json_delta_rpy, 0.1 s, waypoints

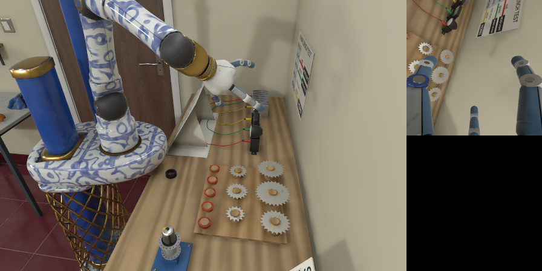R 502 -142 1241, 65 46 -61, 76 -30 58, 142, tips 0 -82 147, 71 41 147, -71 41 147. Base. Camera 403 -838 1553, -2 84 -55, 100 0 -3

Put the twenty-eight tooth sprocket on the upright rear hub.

{"arm": {"position": {"x": 47.5, "y": -23.7, "z": -103.5}, "rotation": {"roll": -15.7, "pitch": 10.9, "yaw": 18.3}, "thumb": {"thumb_x": 0.0, "thumb_y": 0.1, "thumb_z": 0.0}, "index": {"index_x": -0.2, "index_y": -0.1, "index_z": 0.1}}, "base": {"forward": 0.5, "left": 0.3, "turn_left": 0.0}}
